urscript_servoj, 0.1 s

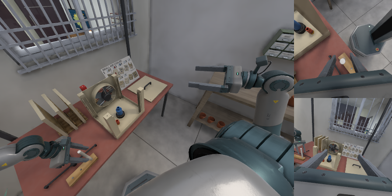R joints -17 42 73 140 -72 77 -18, 374 -435 506, 83 50 -23, 53 -84 9, 128. L joints 80 57 -112 124 -102 48 -29, 436 204 129, -4 -37 -93, -100 8 0, 58. Torso joints 765. Base. Camera 123 -38 774, 61 -33 -72, -47 -88 0
servoj([-0.3045, 0.7252, 1.2676, 2.4353, -1.2650, 1.3499, -0.3137]) # right
rq_move(0) # right
servoj([1.3984, 1.0002, -1.9632, 2.1621, -1.7724, 0.8441, -0.4996]) # left
rq_move(139) # left
set_torso([0.765])
set_base([0.000, 0.000, 0.0000])

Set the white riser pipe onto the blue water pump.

servoj([1.3977, 1.0004, -1.9630, 2.1609, -1.7707, 0.8443, -0.5016]) # left
rq_move(202) # left
set_base([0.000, 0.000, -0.0003])
